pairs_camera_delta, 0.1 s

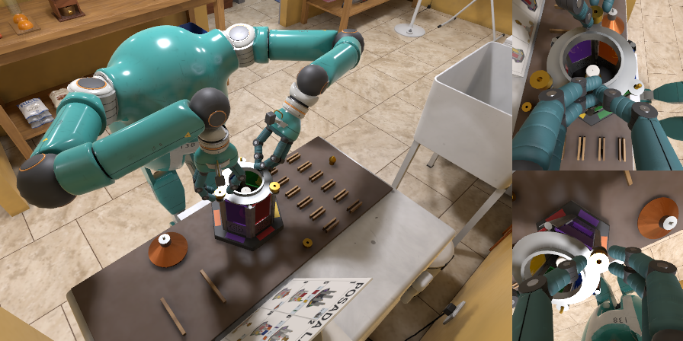R -82 47 755, 0 67 74, -97 18 -16, 26, tips 0 -22 145, 12 21 146, -12 21 146. L 9 -17 818, -52 82 26, -64 -57 52, 0, tips 0 3 144, 12 -3 146, -12 -3 145. Base. Camera 777, 0 -67 -74

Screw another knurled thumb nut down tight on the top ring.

R: position x=+0 y=+1 z=+0 rotation rx=+0.0 ry=-0.1 rz=-0.3 grip=+1 thumb thumb_x=+0 thumb_y=+1 thumb_z=+0 index index_x=+0 index_y=+0 index_z=+0 middle middle_x=+0 middle_y=-1 middle_z=+0 | L: position x=+0 y=+2 z=+2 rotation rx=+0.3 ry=+0.0 rz=+0.0 thumb thumb_x=+0 thumb_y=-7 thumb_z=-3 index index_x=+0 index_y=+4 index_z=-2 middle middle_x=+0 middle_y=+4 middle_z=-1 | base forward=+0 left=+0 turn_left=+0.0
